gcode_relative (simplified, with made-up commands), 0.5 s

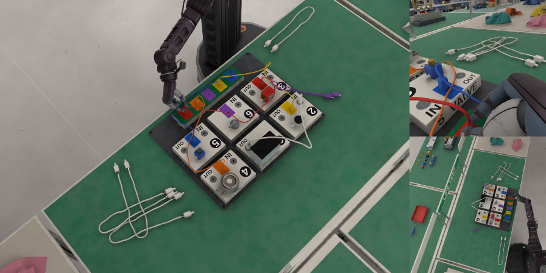R 98 -746 73, 70 -5 -71, -9 -100 -2, 0, tips 15 30 104, 14 47 106, 6 38 53, -9 36 47, -18 35 43. Base. Camera 606 -1396 1486, -24 37 -90, 89 45 -5

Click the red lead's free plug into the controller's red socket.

G91 G1 X-0.8 Y-0.5 Z4.8 A0.0 B0.0 C0.0 S17.2
M100 (thumb) -1.8 -7.9 0.2
M100 (index) -1.5 14.7 -1.0
M100 (middle) 0.0 -1.1 7.0
M100 (ring) 0.5 -1.3 6.1
M100 (little) 0.1 -2.0 4.8
